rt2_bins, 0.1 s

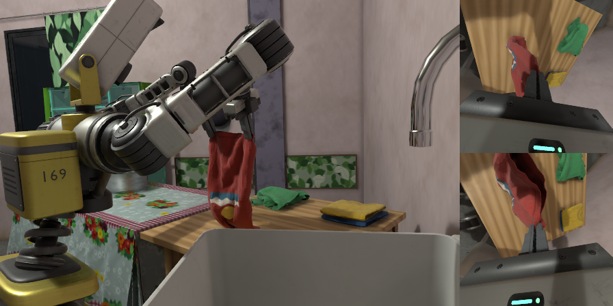R 480 -86 321, 38 13 -91, 92 5 39, 3. L 472 69 322, 39 -10 -91, 92 5 39, 3. Base. Camera -309 -838 400, 68 72 -12, 72 -69 -5

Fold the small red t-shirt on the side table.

0 133 128 133 129 124 128 253 133 128 133 129 124 128 254 128 128 128
